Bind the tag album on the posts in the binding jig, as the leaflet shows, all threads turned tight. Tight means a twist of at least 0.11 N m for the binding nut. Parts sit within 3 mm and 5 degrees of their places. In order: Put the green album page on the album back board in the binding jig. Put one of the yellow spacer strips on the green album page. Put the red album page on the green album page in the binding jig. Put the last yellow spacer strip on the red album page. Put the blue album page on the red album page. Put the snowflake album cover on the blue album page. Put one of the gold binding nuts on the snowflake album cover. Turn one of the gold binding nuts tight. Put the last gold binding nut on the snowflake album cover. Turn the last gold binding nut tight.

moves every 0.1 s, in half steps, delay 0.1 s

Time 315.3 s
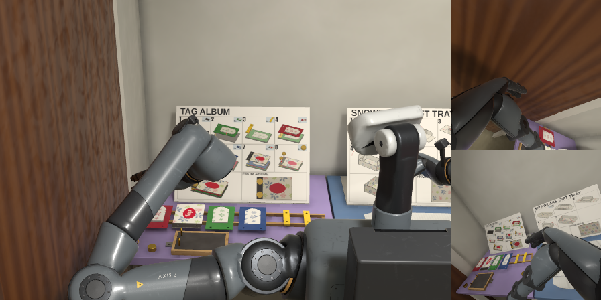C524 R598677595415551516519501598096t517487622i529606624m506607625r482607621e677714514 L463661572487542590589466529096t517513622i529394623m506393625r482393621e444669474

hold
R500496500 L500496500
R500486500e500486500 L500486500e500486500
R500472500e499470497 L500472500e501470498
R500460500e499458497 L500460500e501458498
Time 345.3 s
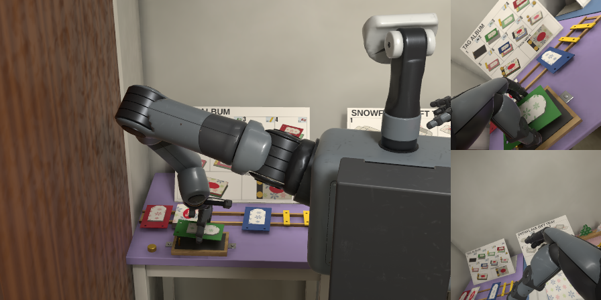C524 R626642607420551533539501592096t517487622i529606623m506607625r482607621e686680512 L483732626494600503491502400076t517499624i528407625m506407625r486458557e458615552

L503496492499492487500
L501498496500496493500
hold
L500500500
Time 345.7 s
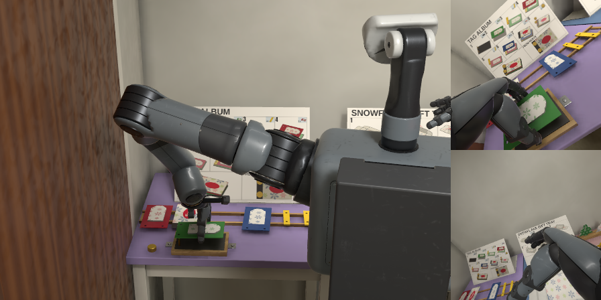C524 R626642608420551533539501592096t517487622i529606623m506607625r482607621e686680512 L483732625501600502494502400076t517499624i528407625m506407625r486458557e458615551

hold
L501500498
L501502491501502503500
L501504488
L501506491
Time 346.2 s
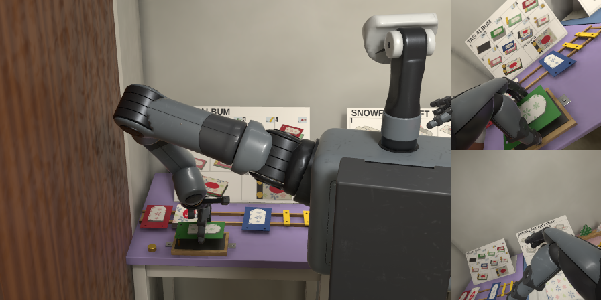C524 R626642608421551533539501592096t517487622i529606623m506607625r482607621e686680512 L483732624500600502493502400076t517499624i528407625m506407625r486458557e458615550

L501506496
L501508498
L500508500
L500506500
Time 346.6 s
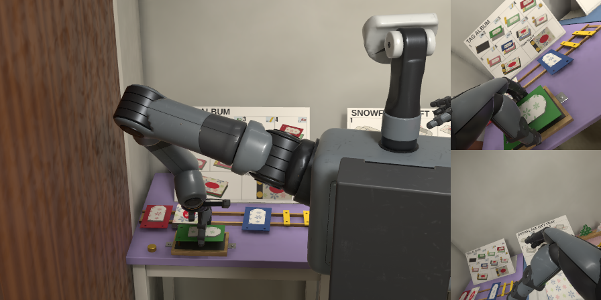C524 R626642608421551533539501592096t517487622i529606623m506607625r482607621e686680512 L484734623500600502493502400076t517499624i528407625m506407625r486458557e458615551

L500506500
L500506500
L500504500
L500502500
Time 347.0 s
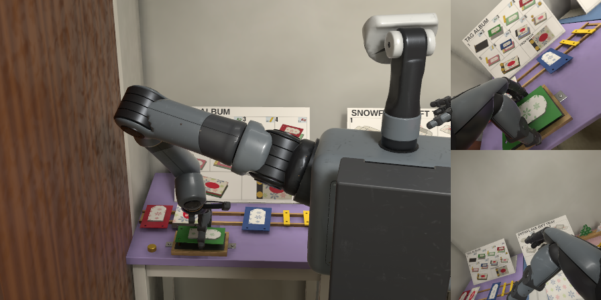C524 R626642607421551533539501592096t517487622i529606623m506607625r482607621e686680512 L484735623499600502493502400076t517499624i528407625m506407625r486458557e458616552

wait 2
L500500500
L499500502
hold
L498500499
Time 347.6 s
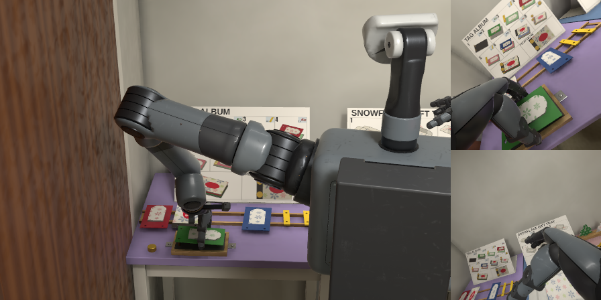C524 R626642607421551533539501592096t517487622i529606623m506607625r482607621e686680512 L483735624499600502493502400076t517499624i528407625m506407625r486458557e458616552

L499500497
L499500497
L501500498
L503500499
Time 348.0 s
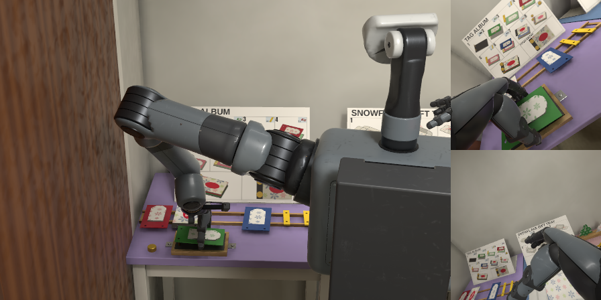C524 R626642607421551533539501592096t517487622i529606623m506607625r482607621e686680512 L483735623499600502493502400076t517499624i528407625m506407625r486458557e458616552

hold
L503500502
L501500503
hold
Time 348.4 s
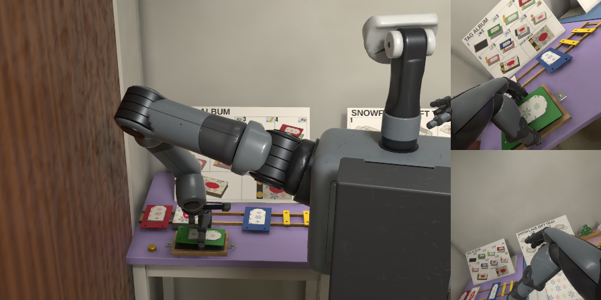C524 R626642607421551533539501592096t517487622i529606623m506607625r482607621e686680512 L484736623499600502493502400076t517499624i528407625m506407625r486458557e458616552

hold
L498502499
hold
hold
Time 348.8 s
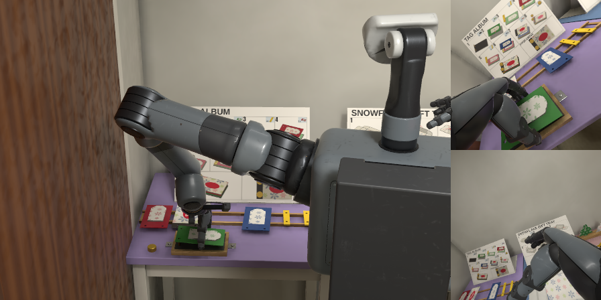C524 R626642607421551533539501592096t517487622i529606623m506607625r482607621e686680512 L483736623499600502493502400076t517499624i528407625m506407625r486458557e458616552

hold
L502500501
L501500503
L499500502
L497500498
L496500495
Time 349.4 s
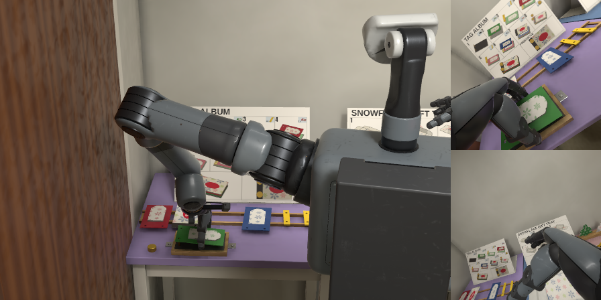C524 R626642608421551533539501592096t517487622i529606623m506607625r482607621e686680512 L483736624499600502493502400076t517499624i528407625m506407625r486458557e458616553

L499500494
L503500495
L506500499
L505500503
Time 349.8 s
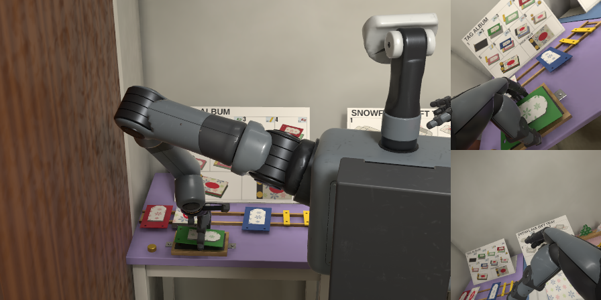C524 R626642607421551533539501592096t517487622i529606623m506607625r482607621e686680512 L483736623499600502493502400076t517499624i528407625m506407625r486458557e458616552

L504500505
L499500504
L497500505
L497500501
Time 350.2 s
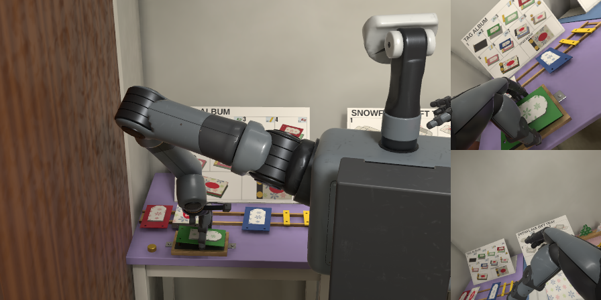C524 R626642608421551533539501592096t517487622i529606623m506607625r482607621e686680512 L484736624499600502493502400076t517499624i528407625m506407625r486458557e458617553

L499500497
L501500496
hold
hold
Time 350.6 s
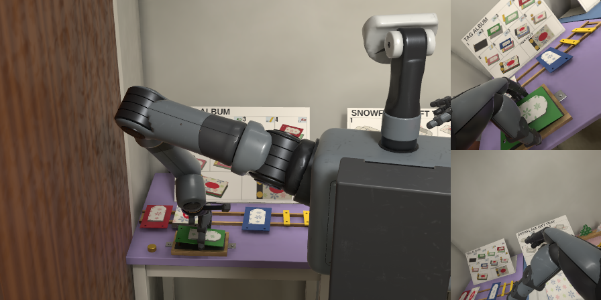C524 R626642607421551533539501592096t517487622i529606623m506607625r482607621e686680512 L484736623499600502493502400076t517499624i528407625m506407625r486458557e458616553

hold
L500498500
L500494500
L498492499
L498492499
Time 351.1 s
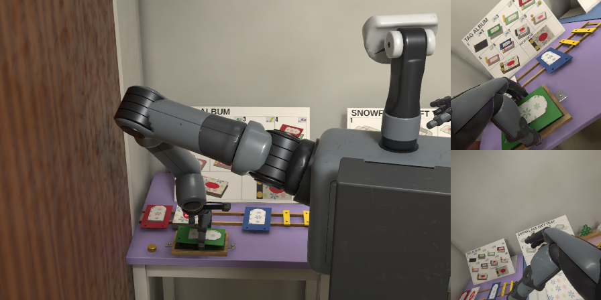C524 R626642608421551533539501592096t517487622i529606623m506607625r482607621e686680512 L484735623499600502493502400076t517499624i528407625m506407625r486458557e458616552

L500494500
L500496500
hold
hold
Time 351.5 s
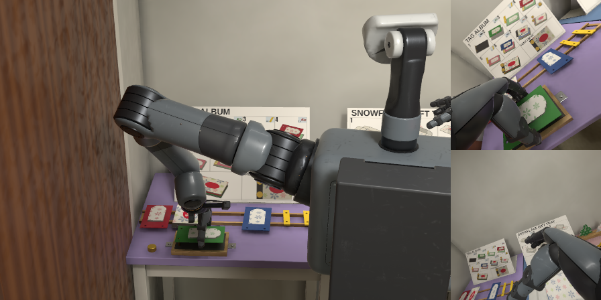C524 R626642608421551533539501592096t517487622i529606623m506607625r482607621e686680512 L483734623499600502493502400076t517499624i528407625m506407625r486458557e458615551

hold
L500496500
L500494500
L500496500500498500500
L500502500
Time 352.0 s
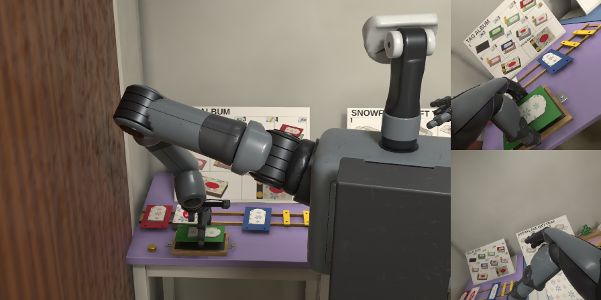C524 R626642607421551533539501592096t517487622i529606623m506607625r482607621e686680512 L483733623499600502494502400076t517499624i528407625m506407625r486458557e458615551

L500506500
L500508500
L500508500
L500506500
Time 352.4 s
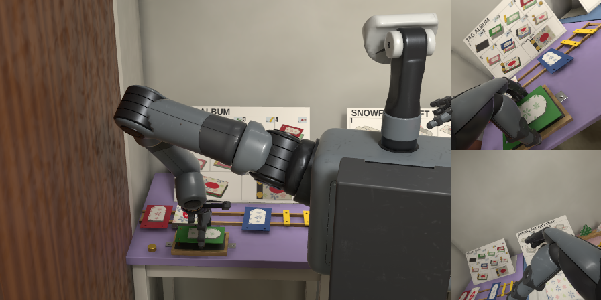C524 R626642608421551533539501592096t517487622i529606623m506607625r482607621e686680512 L483735623500600502494502400076t517499624i528407625m506407625r486458557e458616552

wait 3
L500500500
L499500502
hold
L498500499
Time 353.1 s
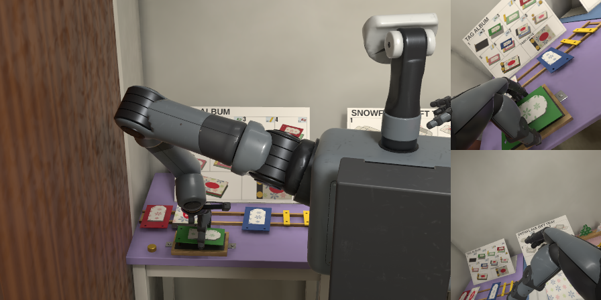C524 R626642607421551533539501592096t517487622i529606623m506607625r482607621e686680512 L483735624499600502494502400076t517499624i528407625m506407625r486458557e458616552

L499500497
L501500496
L502500497
L503500499
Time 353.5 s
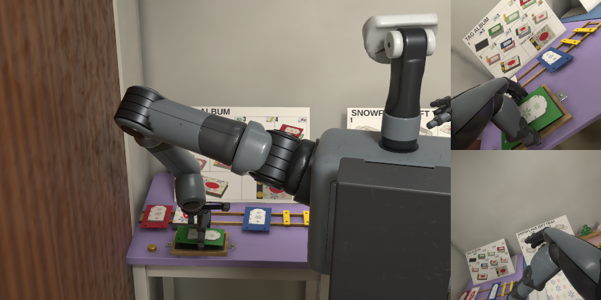C524 R626642607421551533539501592096t517487622i529606623m506607625r482607621e686680512 L483736623499600502494502400076t517499624i528407625m506407625r486458557e458616552

hold
L501500503
hold
L499500502
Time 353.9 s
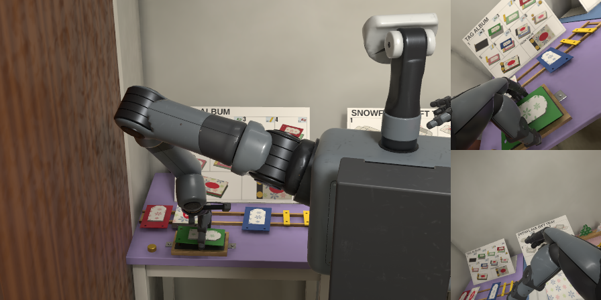C524 R626642607421551533539501592096t517487622i529606623m506607625r482607621e686680512 L484736623499600502494502400076t517499624i528407625m506407625r486458557e458616552

hold
L498502499
hold
hold
hold
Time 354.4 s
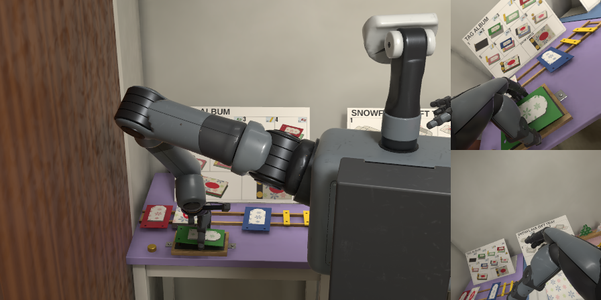C524 R626642607421551533539501592096t517487622i529606623m506607625r482607621e686680512 L483736623499600502494502400076t517499624i528407625m506407625r486458557e458616552

L502500501
L501500503
L499500502
L497500498
L498500496
L501500496
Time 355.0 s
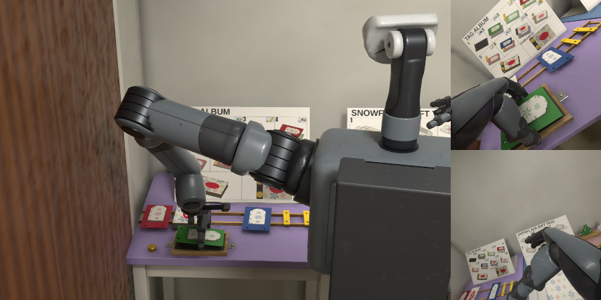C524 R626642608421551533539501592096t517487622i529606623m506607625r482607621e686680512 L483736623499600502494502400076t517499624i528407625m506407625r486458557e458616552

L503500495
L504500498
L503500502
L504500505
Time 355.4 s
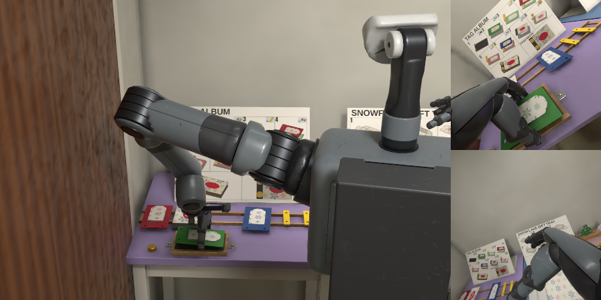C524 R626642607421551533539501592096t517487622i529606623m506607625r482607621e686680512 L484736623499600502494502400076t517499624i528407625m506407625r486458557e458616552

L501500506
L497500505
L496500499
L498502496
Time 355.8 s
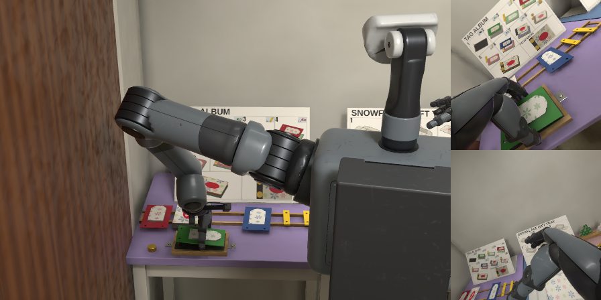C524 R626642608421551533539501592096t517487622i529606623m506607625r482607621e686680512 L483736624499600502494502400076t517499624i528407625m506407625r486458557e458617553

L501502496
L501500498
Lt502492501i500503500
hold
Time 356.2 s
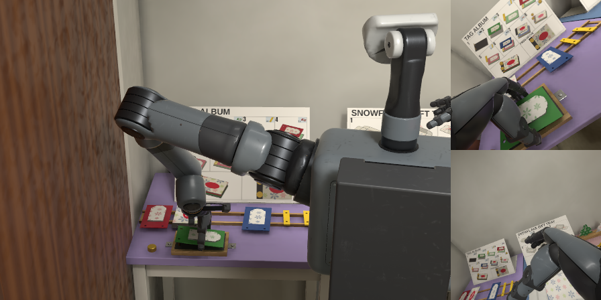C524 R626642607421551533539501592096t517487622i529606623m506607625r482607621e686680512 L483736623499600502494502400076t517499624i528407625m506407625r486458557e458617553

hold
L500496500
L500492500
L500492500t499493501
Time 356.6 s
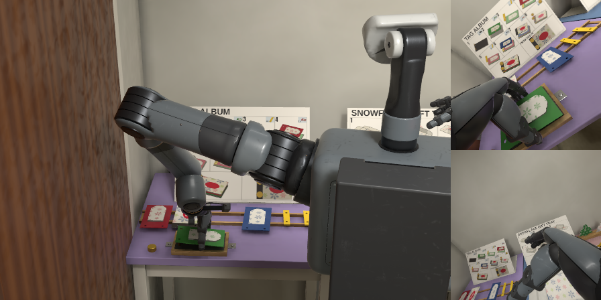C524 R626642608421551533539501592096t517487622i529606623m506607625r482607621e686680512 L483736623499600502494502400076t518499624i528406625m506407625r486458557e458616552

L500494500
L498494499
hold
L500498500
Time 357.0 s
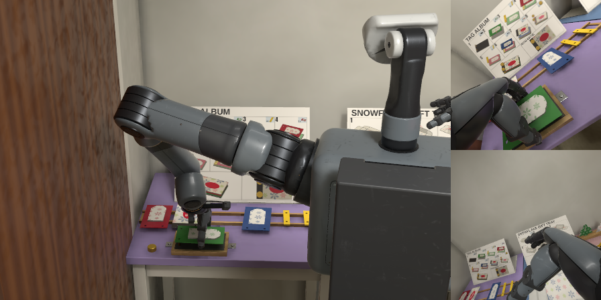C524 R626642608421551533539501592096t517487622i529606623m506607625r482607621e686680512 L483734623499600502494502400076t517499624i528407625m506407625r486458557e458616551

hold
hold
L498494499497500498500
L499490502496500495500
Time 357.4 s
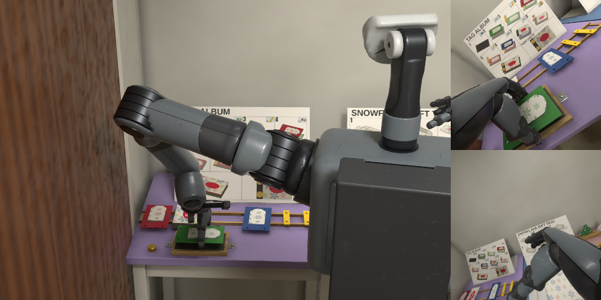C524 R626642608421551533539501592096t517487622i529606623m506607625r482607621e686680512 L483734623500600501494501400076t517499624i528407625m506407625r486458557e458615551

L498492503499500494500
L499502502
L500506500
L503508499
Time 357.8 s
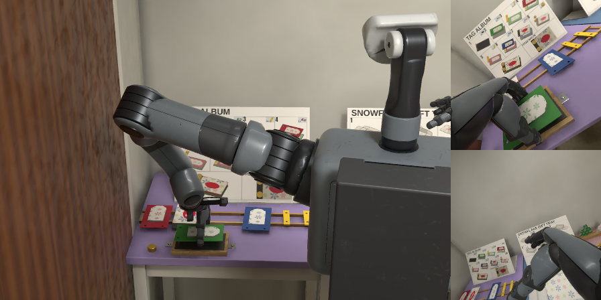C524 R626642607421551533539501592096t517487622i529606623m506607625r482607621e686680512 L483734624502600501494501400076t517499624i528407625m506407625r486458557e458615551

L503508499
L500506500
hold
L500500500
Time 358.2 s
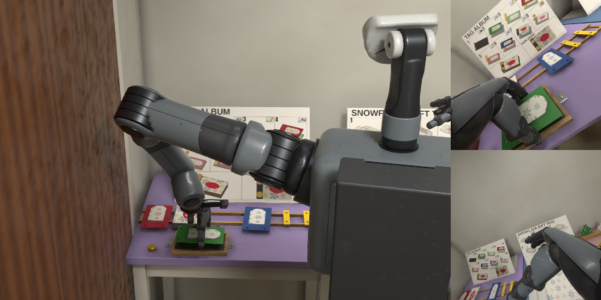C524 R626642608421551533539501592096t517487622i529606623m506607625r482607621e686680512 L483735624502600501494501400076t517499624i528407625m506407625r486458557e458616552

hold
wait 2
L499500502
hold
L498500499
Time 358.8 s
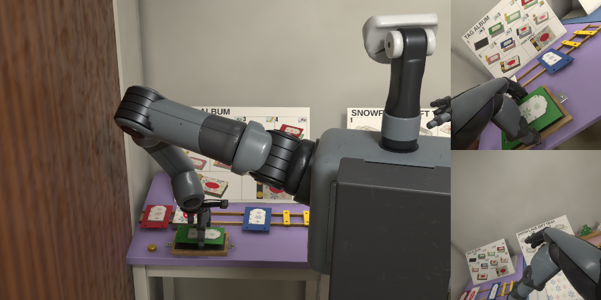C524 R626642607421551533539501592096t517487622i529606623m506607625r482607621e686680512 L483735624502600501494501400076t517499624i528407625m506407625r486458557e458616552

L499500497
hold
L501500498
L504500498
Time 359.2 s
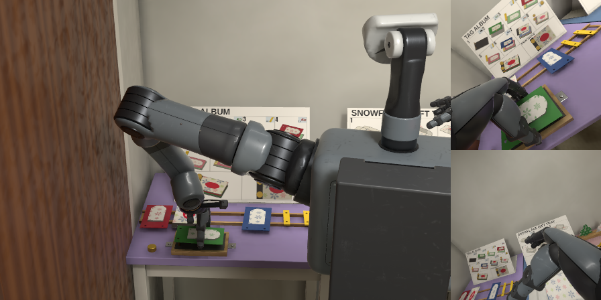C524 R626642607421551533539501592096t517487622i529606623m506607625r482607621e686680512 L483735623502600501494501400076t517499624i528407625m506407625r486458557e458616552

L503500499
L501500503
hold
L499500502
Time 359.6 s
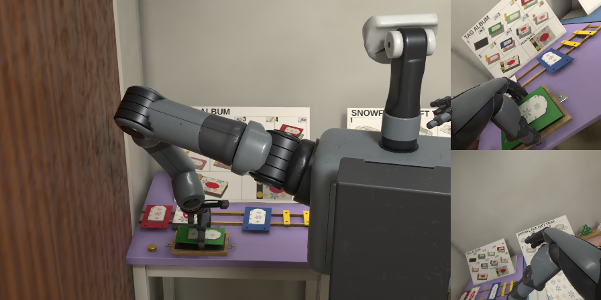C524 R626642607421551533539501592096t517487622i529606623m506607625r482607621e686680512 L483735624502600501494501400076t517499624i528407625m506407625r486458557e458616552

hold
hold
L501500498
hold
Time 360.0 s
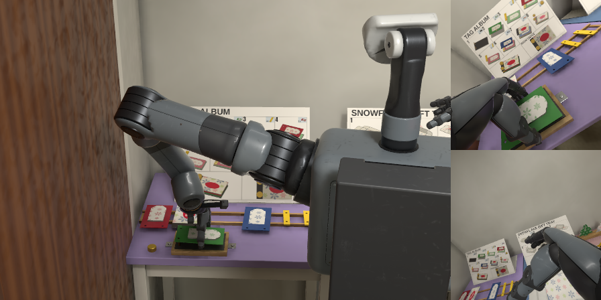C524 R626642607421551533539501592096t517487622i529606623m506607625r482607621e686680512 L483735624502600501494501400076t517499624i528407625m506407625r486458557e458616552

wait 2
L499500502
L499500504
L499500502
L497500498
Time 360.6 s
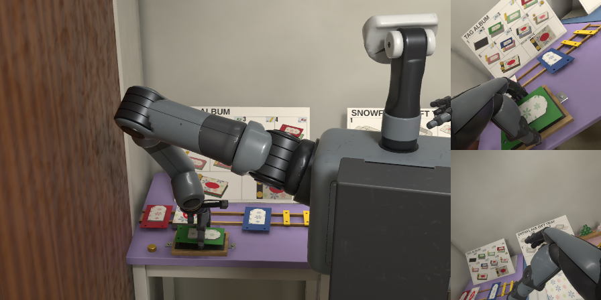C524 R626642607421551533539501592096t517487622i529606623m506607625r482607621e686680512 L483735624502600501494501400076t517499624i528407625m506407625r486458557e458616552

L496500495
L499500494
L503500495
L506500499
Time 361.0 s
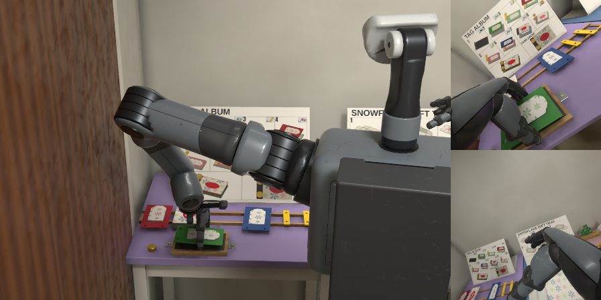C524 R626642607421551533539501592096t517487622i529606623m506607625r482607621e686680512 L483735623503600501494501400076t517499624i528407625m506407625r486458557e458616552

L505500503
L504502505
L499502504
L496500502
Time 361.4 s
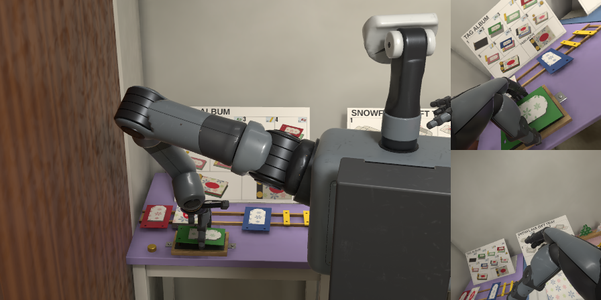C524 R626642608421551533539501592096t517487622i529606623m506607625r482607621e686680512 L484736624502600501494501400076t517499624i528407625m506407625r486458557e458617553

hold
L499500497
hold
L499500497
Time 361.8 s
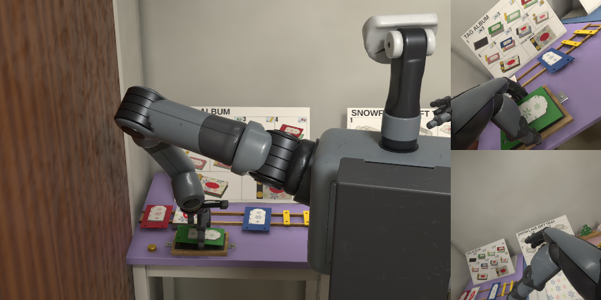C524 R626642607421551533539501592096t517487622i529606623m506607625r482607621e686680512 L483736624502600501494501400076t517499624i528407625m506407625r486458557e458616552

hold
hold
L500496500
L500492500
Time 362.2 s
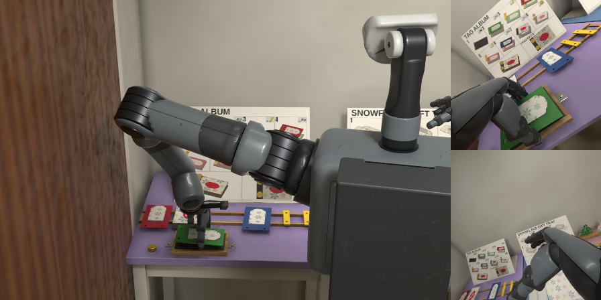C524 R626642608421551533539501592096t517487622i529606623m506607625r482607621e686680512 L483735624502600501494501400076t517499624i528407625m506407625r486458557e458616552

L500492500
L500492500
L500494500
L500496500
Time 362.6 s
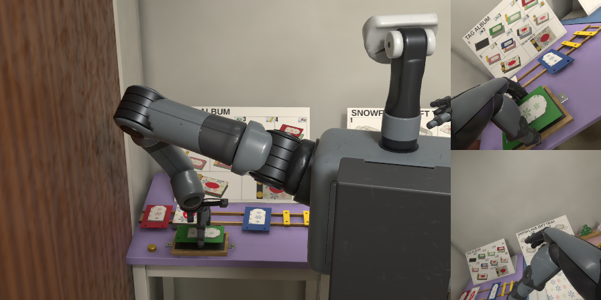C524 R626642607421551533539501592096t517487622i529606623m506607625r482607621e686680512 L483734624502600501494501400076t517499624i528407625m506407625r486458557e458615551

L500498500
hold
Lt501493500i500504501
hold
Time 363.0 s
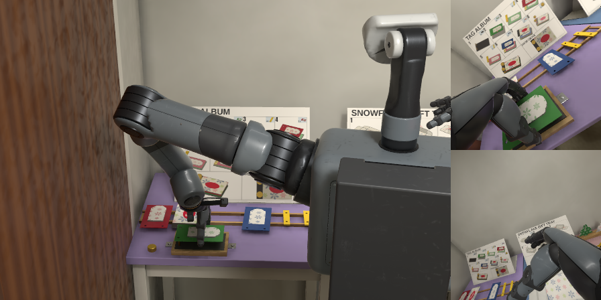C524 R626642608421551533539501592096t517487622i529606623m506607625r482607621e686680512 L483734624502600501494501400076t517499624i528407625m506407625r486458557e458615551

hold
L500496500499500502500
L500494500501500503500
L500494500
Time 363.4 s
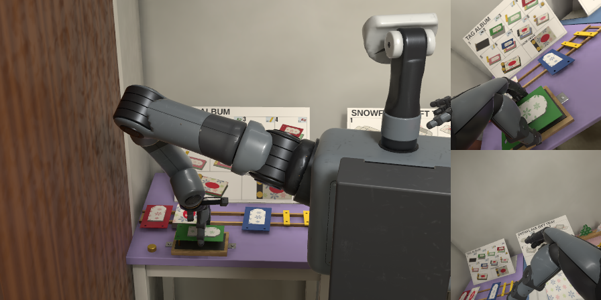C524 R626642608421551533539501592096t517487622i529606623m506607625r482607621e686680512 L483733624501600501494501400076t517499624i528407625m506407625r486458557e458615551

L501496503501500503500
L502498508501500503500
L500498510
hold
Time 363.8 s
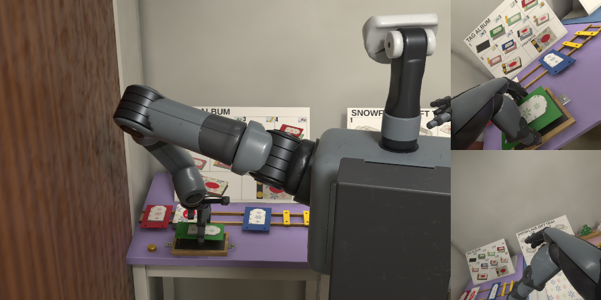C524 R626642608421551533539501592096t517487622i529606623m506607625r482607621e686680512 L483732625500600501494501400076t517499624i528407625m506407625r486458557e458615551

L502500501
hold
hold
L500506500501500498500
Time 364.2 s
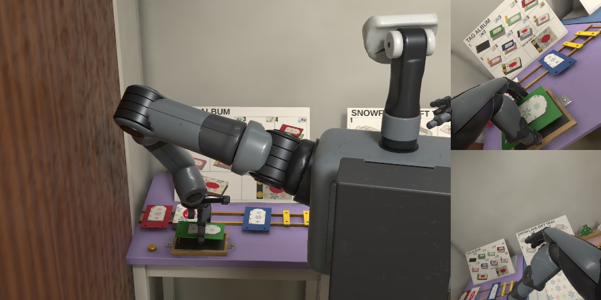C524 R626642607421551533539501592096t517487622i529606623m506607625r482607621e686680512 L483732625500600501494501400076t517499624i528407625m506407625r486458557e458615551

L500510500501502496500
L500510500
L498508499499500497500
L500506500
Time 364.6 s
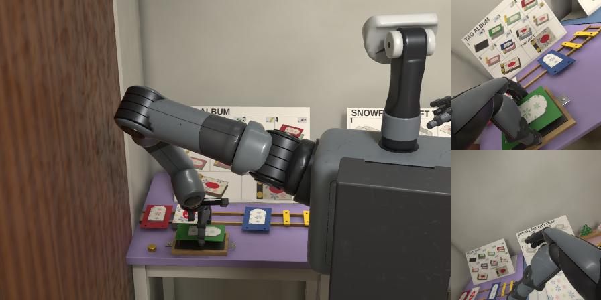C524 R626642608421551533539501592096t517487622i529606623m506607625r482607621e686680512 L483735625503600501493501400076t517499624i528407625m506407625r486458557e458616552

L500506500
L500506500
L500506500
L500504500
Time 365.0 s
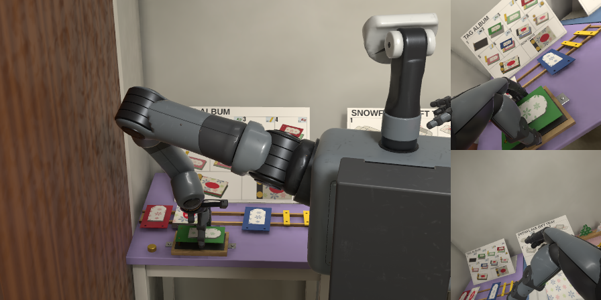C524 R626642608421551533539501592096t517487622i529606623m506607625r482607621e686680512 L483736625503600501494501400076t517499624i528407625m506407625r486458557e458617553

Lt499493501i501504501
hold
hold
L501506498i501504500
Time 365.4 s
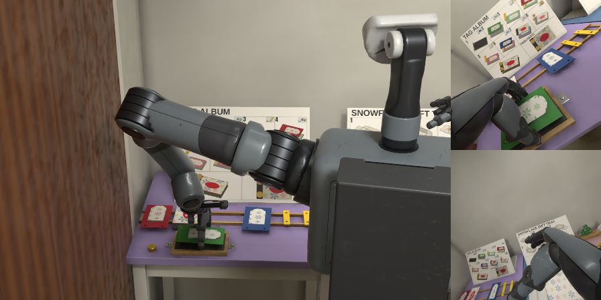C524 R626642607421551533539501592096t517487622i529606623m506607625r482607621e686680512 L483736625503600501494501400076t516500624i528407626m506407625r486458557e458617553

L500512500
L500510500
L500508500
Lt501492500i501503500
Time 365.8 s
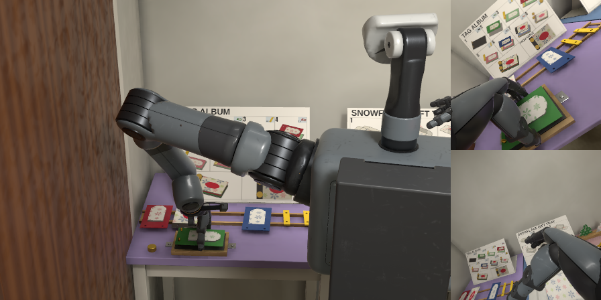C524 R626642608421551533539501592096t517487622i529606623m506607625r482607621e686680512 L483738625503600501494501400076t516500624i528407625m506407625r486458557e458618555

hold
hold
hold
Lt501494501i500503501m499503500
Lt500498500i500501500m500501500
